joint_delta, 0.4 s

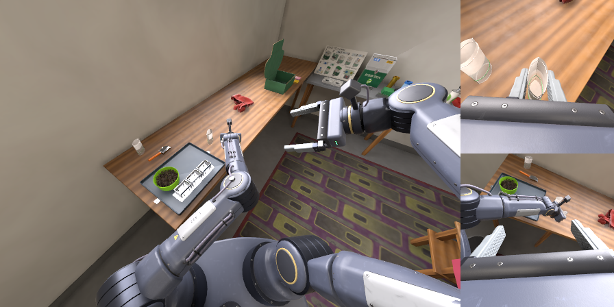R joints 0 -23 -13 106 27 70 84, 351 -230 433, 53 61 -59, 84 -42 33, 110. L joints -57 97 -74 57 73 20 172, 721 -118 91, 79 -13 -59, -15 -99 1, 29. Torso joints 485. Base. Camera 49 9 719, 64 -12 -76, -17 -98 2

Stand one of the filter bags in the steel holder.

L496367634606527437278495 B500500500
